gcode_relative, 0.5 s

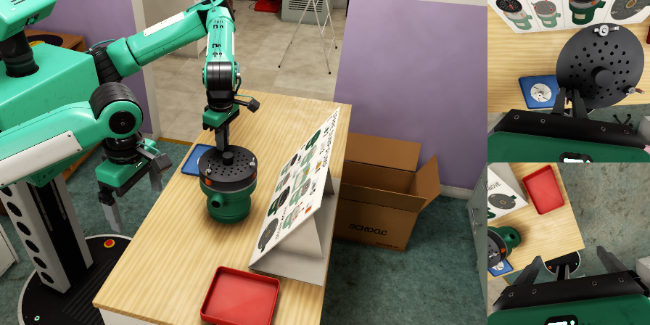R 586 -217 319, 0 0 -100, 0 -100 0, 110. L 550 177 192, 0 1 -100, -7 -100 -1, 14. Base. Camera 1014 -631 873, -34 70 -63, 90 45 1

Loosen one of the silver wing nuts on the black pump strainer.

T1 G91 G1 X-0.3 Y-0.1 Z0.2
T2 G91 G1 X0.0 Y0.0 Z0.0 A-0.1 B0.0 C0.4 S39.2
